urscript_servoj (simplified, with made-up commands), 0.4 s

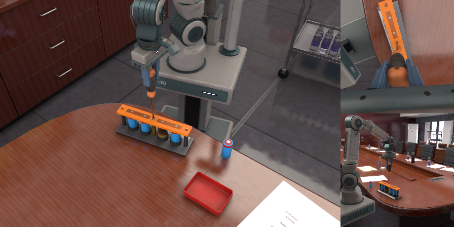R joints 43 1 44 116 -1 64 107, 433 0 1028, 0 -1 -100, 96 -27 0, 31. Torso joints 442. Camera 1170 320 1682, -67 -23 -71, -33 94 0
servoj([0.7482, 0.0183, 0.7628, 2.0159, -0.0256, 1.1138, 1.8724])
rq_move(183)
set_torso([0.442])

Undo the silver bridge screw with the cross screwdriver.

servoj([0.7299, 0.0289, 0.7505, 2.0120, -0.0261, 1.1078, 0.9081])
rq_move(205)
